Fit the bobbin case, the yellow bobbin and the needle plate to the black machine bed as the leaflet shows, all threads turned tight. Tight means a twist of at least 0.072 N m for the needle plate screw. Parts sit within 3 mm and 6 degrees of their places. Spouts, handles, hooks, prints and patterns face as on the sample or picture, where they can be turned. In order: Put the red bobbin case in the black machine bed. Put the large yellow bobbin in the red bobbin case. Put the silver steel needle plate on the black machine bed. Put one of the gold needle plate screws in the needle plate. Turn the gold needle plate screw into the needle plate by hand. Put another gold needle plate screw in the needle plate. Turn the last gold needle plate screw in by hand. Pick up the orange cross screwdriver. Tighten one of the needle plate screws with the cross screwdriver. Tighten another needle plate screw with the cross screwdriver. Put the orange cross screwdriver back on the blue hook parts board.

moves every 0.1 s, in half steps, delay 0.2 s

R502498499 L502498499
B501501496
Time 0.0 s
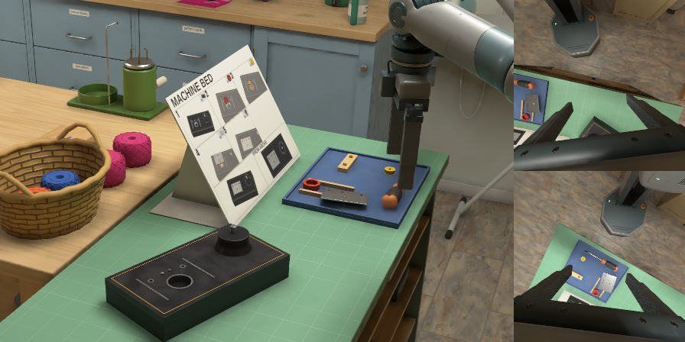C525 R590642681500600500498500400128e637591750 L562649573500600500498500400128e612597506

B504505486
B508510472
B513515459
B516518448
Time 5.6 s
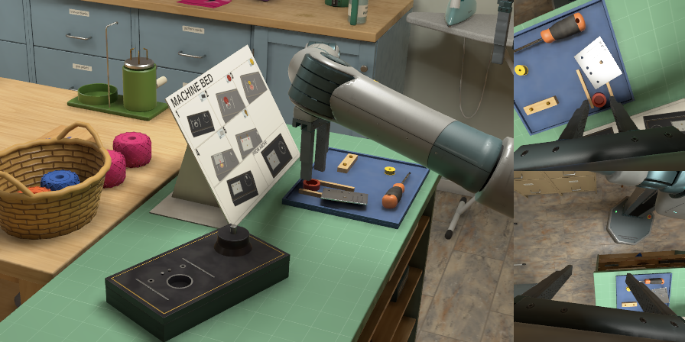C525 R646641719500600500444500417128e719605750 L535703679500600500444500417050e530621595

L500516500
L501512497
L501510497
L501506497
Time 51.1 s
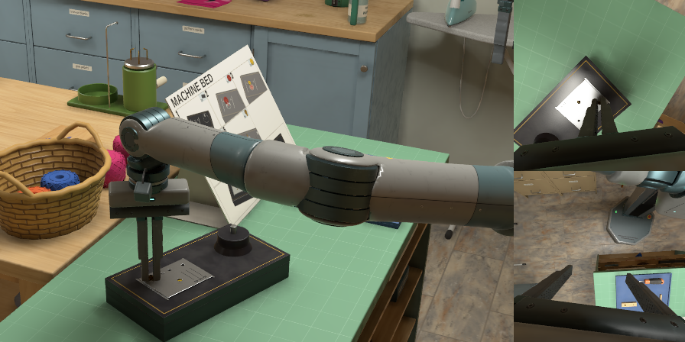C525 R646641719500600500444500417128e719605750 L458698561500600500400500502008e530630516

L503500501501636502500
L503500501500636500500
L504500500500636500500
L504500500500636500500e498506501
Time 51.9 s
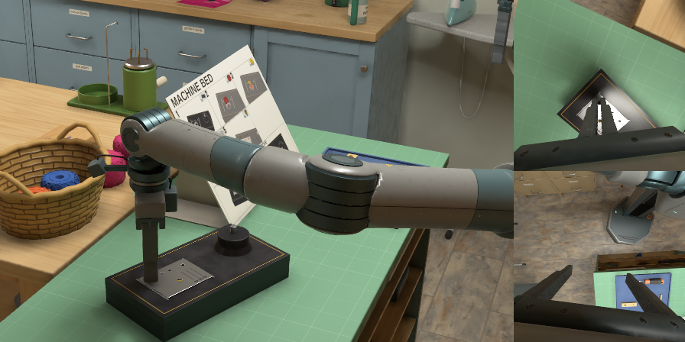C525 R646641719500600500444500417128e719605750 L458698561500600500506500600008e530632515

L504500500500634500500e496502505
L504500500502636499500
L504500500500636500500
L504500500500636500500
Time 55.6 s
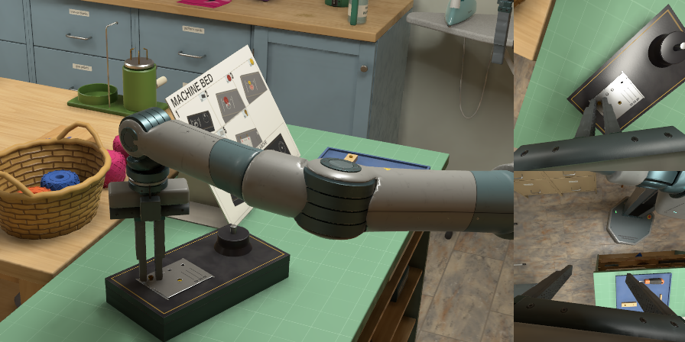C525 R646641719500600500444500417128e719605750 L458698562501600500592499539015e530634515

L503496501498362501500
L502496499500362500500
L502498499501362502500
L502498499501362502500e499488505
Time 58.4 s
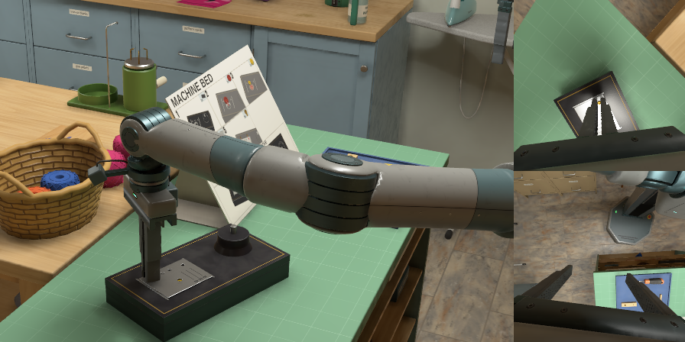C525 R646641719500600500444500417128e719605750 L458698561500600500474500597008e530632515

L503498501499638498500
L503498501500640500500
L503498501500640500500
L503498501502640499500
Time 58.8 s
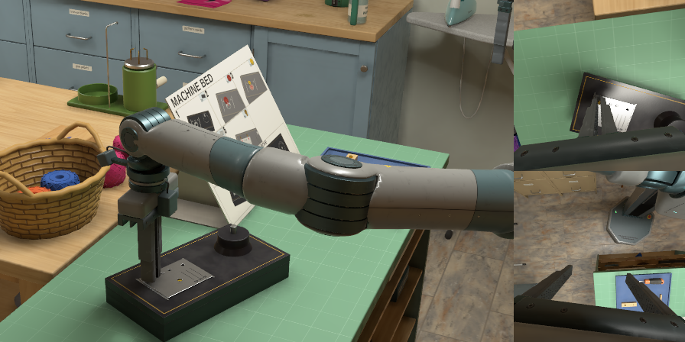C525 R646641719500600500444500417128e719605750 L458698561500600499554500584008e530633515

L503498501502640499500
L503498501502640499500e499502503
L503498501500638500500
L503498501500638500500
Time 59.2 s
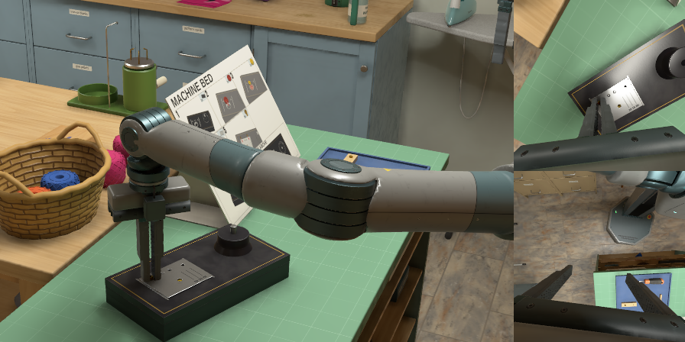C525 R646641719500600500444500417128e719605750 L458698561500600500599500516008e529634515

L503498501500640500500
L503498501500640500500
L503498501500640500500e498504504
L503498501500638500500
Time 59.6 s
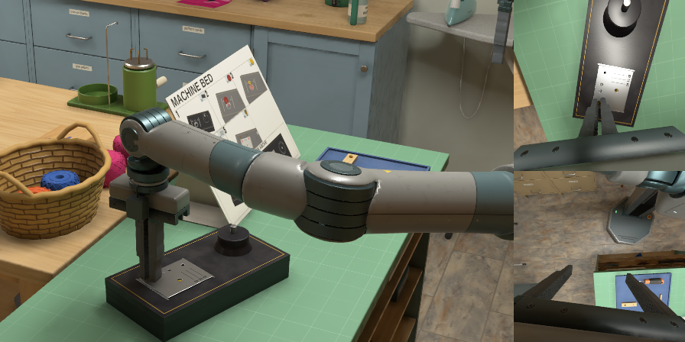C525 R646641719500600500444500417128e719605750 L458698561500600500578500438008e529635515

L503498501500638500500
L504498500500640500500
L504498500500632500500e498502504
L504498500500594500500
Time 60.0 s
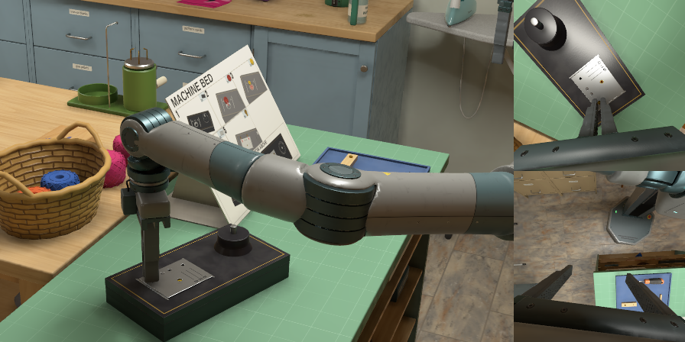C525 R646641719500600500444500417128e719605750 L458698561500600500507500400008e529636514

hold
hold
hold
hold
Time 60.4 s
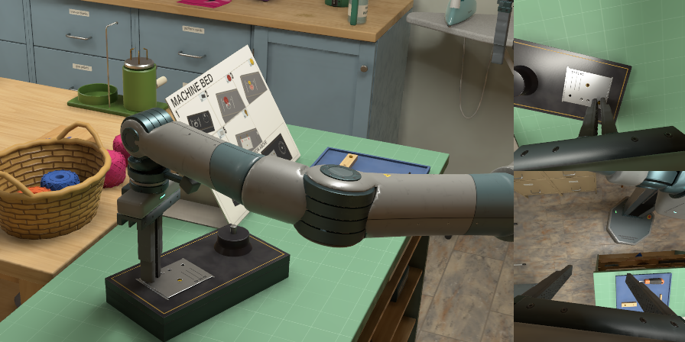C525 R646641719500600500444500417128e719605750 L458698561499600500457500410008e529636514

L503498501499496498510
L503498501501486497508
L502498499500448500500
L502498499500408500500
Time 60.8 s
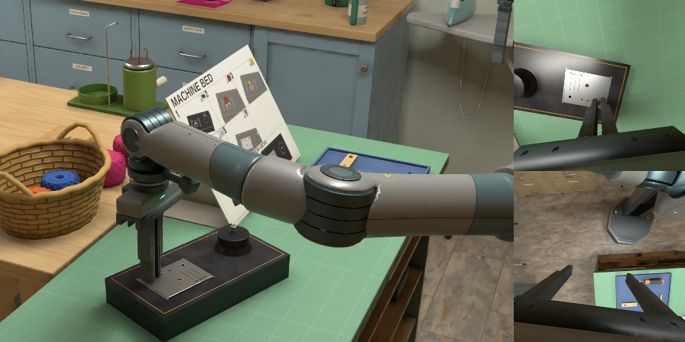C525 R646641719500600500444500417128e719605750 L458698561500600500457500409017e529636515

L503498498500378500500
L503498501500366500500e500494504
L503498501500364500500
L503496501500362500500
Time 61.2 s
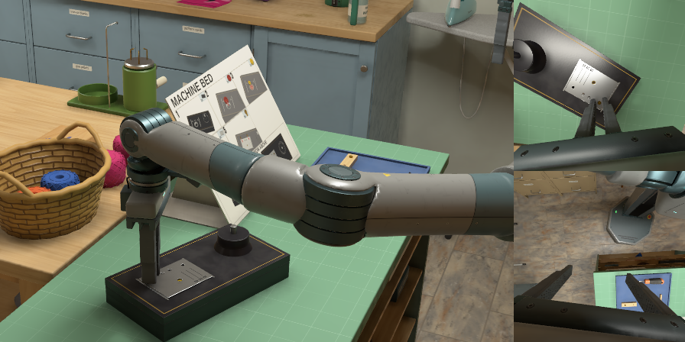C525 R646641719500600500444500417128e719605750 L458698561500600500510500400016e529636515

L502496499500362500500
L502496499500362500500e502492503
L502498499500362500500
L502498499500362500500
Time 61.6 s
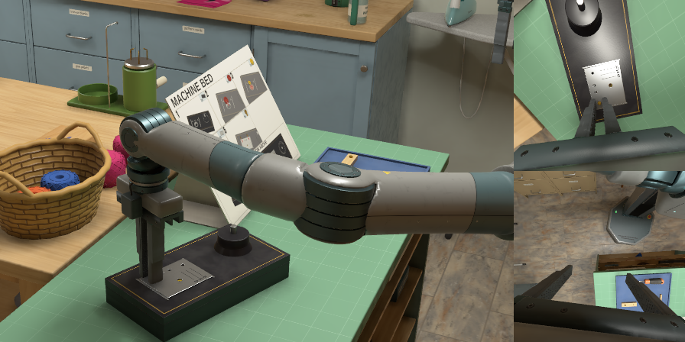C525 R646641719500600500444500417128e719605750 L458698561500600500580500440016e529635515

L504498500500362500500
L503498501498362501500
L503498501498362501500e502494503
L502498499500362500500
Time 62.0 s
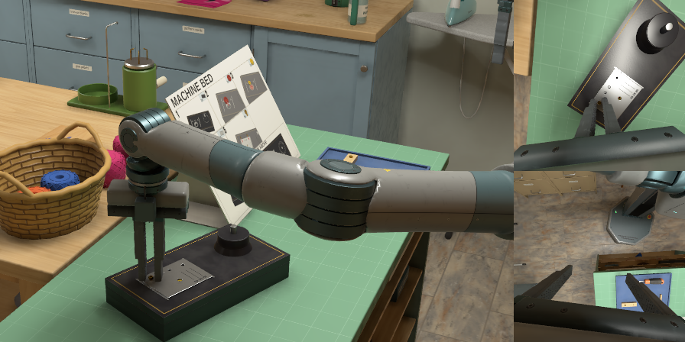C525 R646641719500600500444500417128e719605750 L458698561500600500598500518016e529634515

L502496499501364502500
L502496499500364500500e501488506
L502496499500362500500
L503498501500362500500
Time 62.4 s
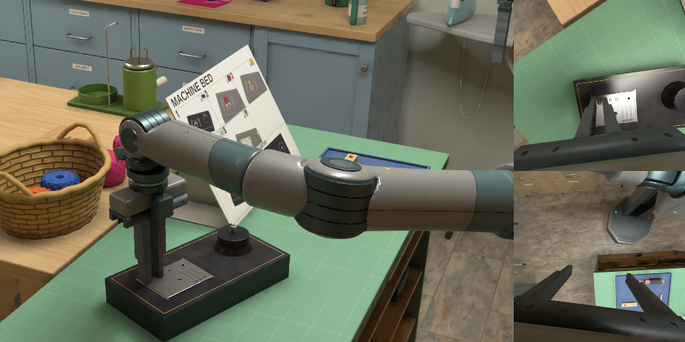C525 R646641719500600500444500417128e719605750 L458698561500600500554500584016e530633515

L503498501500362500500
L503498498498362501500
L503498498498362501500
L502498499500362500500e500488507
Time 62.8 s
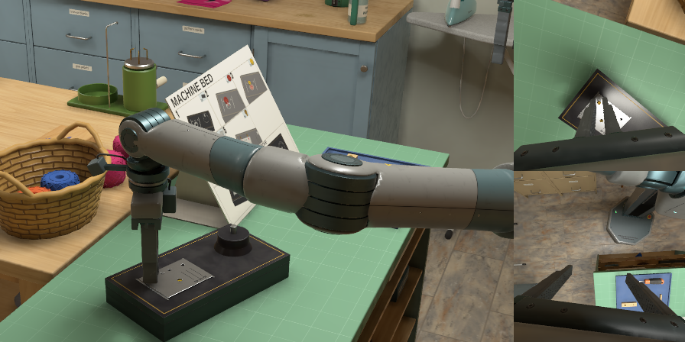C525 R646641719500600500444500417128e719605750 L458698562500600500475500597016e530632515

L503498501500362500500
L502496499500362500500
L503496501500362500500
L503498501500362500500
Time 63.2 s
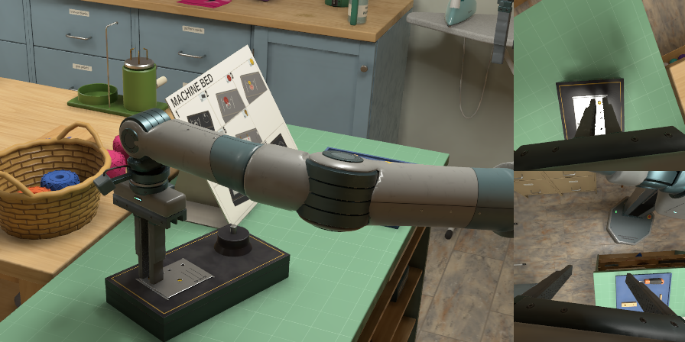C525 R646641719500600500444500417128e719605750 L458698561500600500412500547016e530630515

L503498501500362500500
L502498499500370500485e498490508
L502496499500406500500
L504496500500454500500
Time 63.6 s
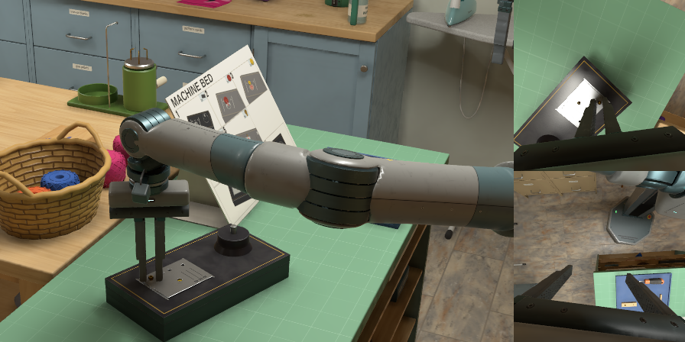C525 R646641719500600500444500417128e719605750 L458698561500600500405500468016e530629516

L504496500500526500500
L504496500500584500500
L504498500500622500500
L504498500500636500500
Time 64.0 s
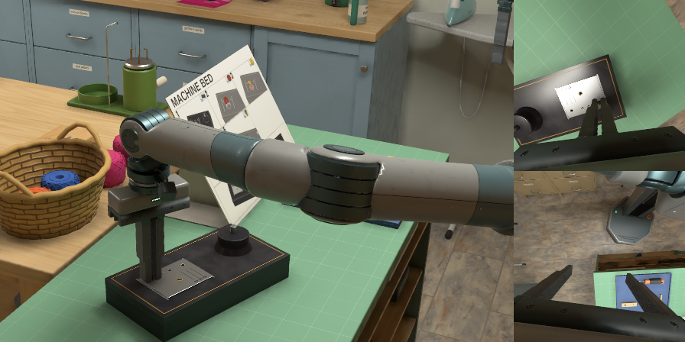C525 R646641719500600500444500417128e719605750 L458698561500600500413500451008e530629515

L504498500500640500500e496508505
L503498501500640500500
L503498501500640500500
L503498501500640500500
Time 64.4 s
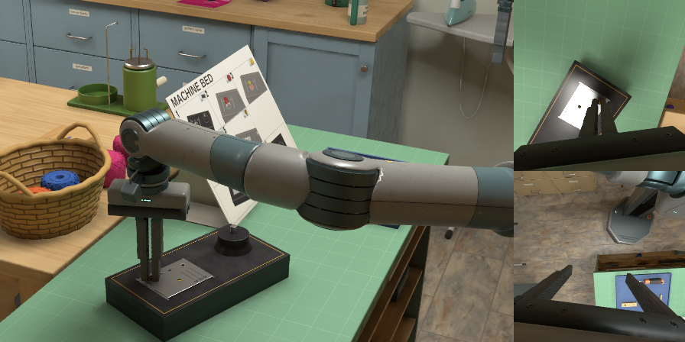C525 R646641719500600500444500417128e719605750 L458698561500600500404500527008e530630515

L503498501500640500500e498506504
L503498498500640500500
L503498498500640500500
L504498500500638500500
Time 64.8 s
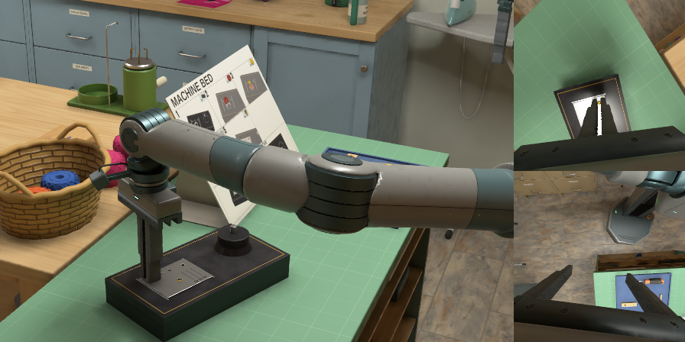C525 R646641719500600500444500417128e719605750 L458698561500600500456500590008e530632515

L503498501500638500500e499504503
L503498501500638500500
L503498501500640500500
L503498501500640500500
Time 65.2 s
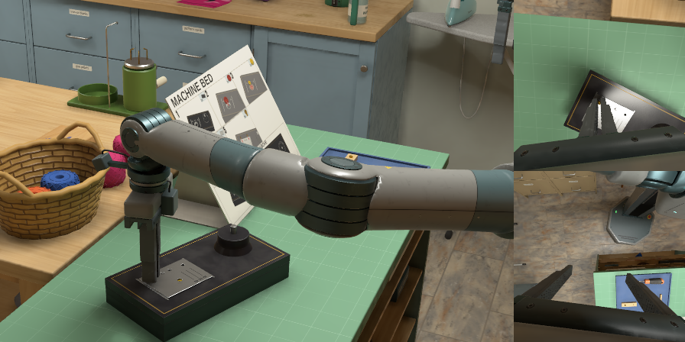C525 R646641719500600500444500417128e719605750 L458698561500600500537500593008e530633515

L503498501500640500500
L503498501500640500500e495500507
L503498501499640498500
L503498501499638498500
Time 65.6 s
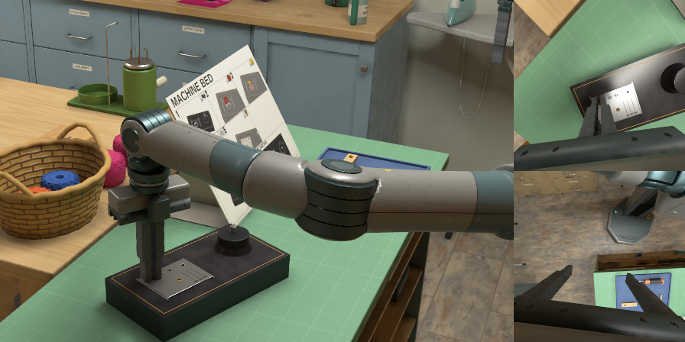C525 R646641719500600500444500417128e719605750 L458698561499600500594501535008e530634514

L503498501500638500500
L503498501502638499500
L504498500502640499500
L504498500500640500500e498502504
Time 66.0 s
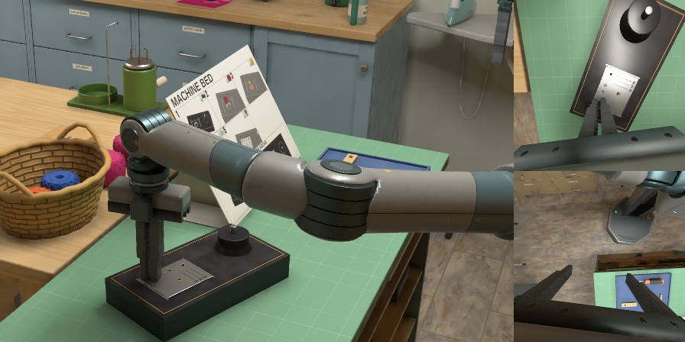C525 R646641719500600500444500417128e719605750 L458698561500600500589500455008e529635515

L503498501500640500500
L503498501500640500500
L503498501500640500500
L503498501500632500500
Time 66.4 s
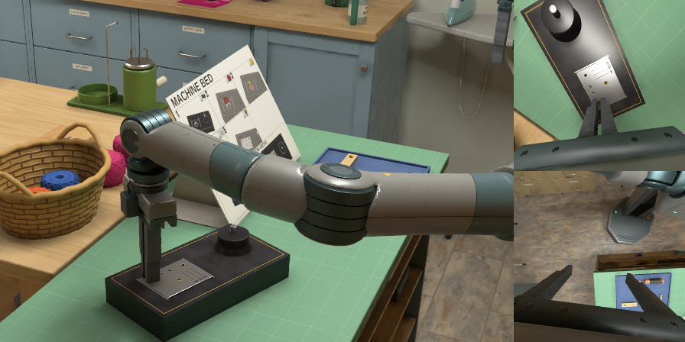C525 R646641719500600500444500417128e719605750 L458698561500600500526500404008e529636514

L503498501500592500500
L504498500500548500500
hold
hold
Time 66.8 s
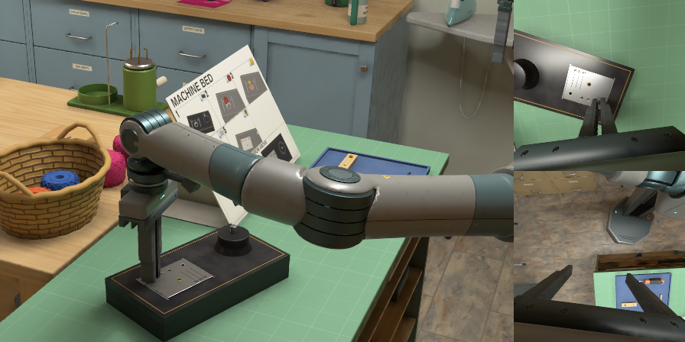C525 R646641719500600500444500417128e719605750 L458698561500600500459500409008e529637514

hold
L503498501500496500510
L503498501500486500508e496490509
L502498499500448500500
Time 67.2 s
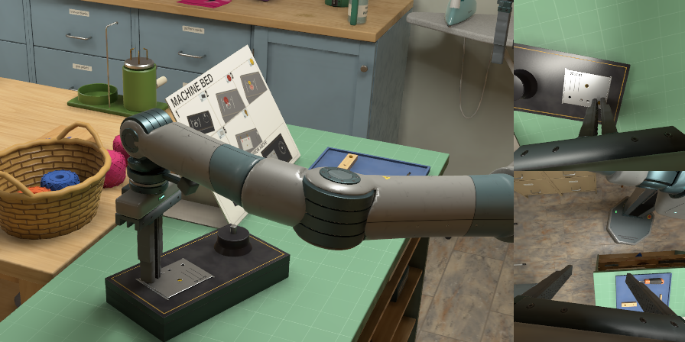C525 R646641719500600500444500417128e719605750 L458698561500600500456500410009e529637514

L502496499500408500500
L503498498500378500500
L503498501500366500500
L503498501500362500500
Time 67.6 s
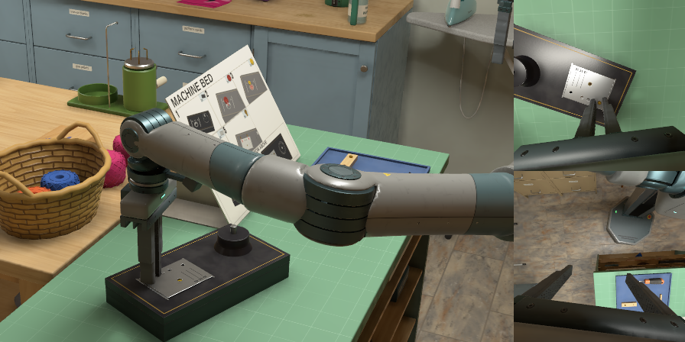C525 R646641719500600500444500417128e719605750 L458698561500600500489500401016e529636514

L503498501500362500500e500494504
L502496499500362500500
L502496499500362500500
L502496499500362500500
